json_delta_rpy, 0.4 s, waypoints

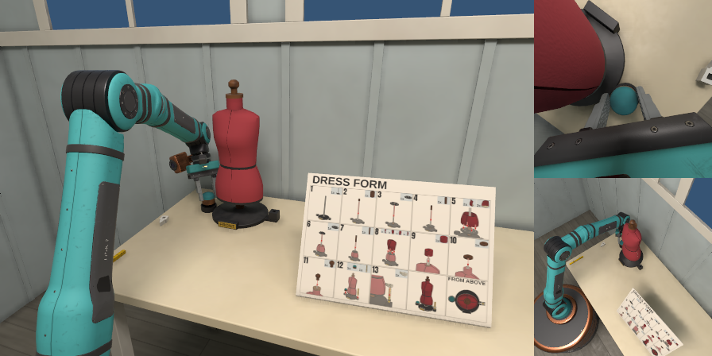R 747 -225 56, -32 -13 -94, -39 92 0, 46. Base. Camera -418 -327 582, 92 -9 -37, -10 -99 -2

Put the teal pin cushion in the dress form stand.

{"arm": {"position": {"x": 1.1, "y": 1.6, "z": -2.9}, "rotation": {"roll": -2.9, "pitch": 7.2, "yaw": -0.2}, "grip": 0.34}, "base": {"forward": 0.0, "left": -0.2, "turn_left": 0.0}}
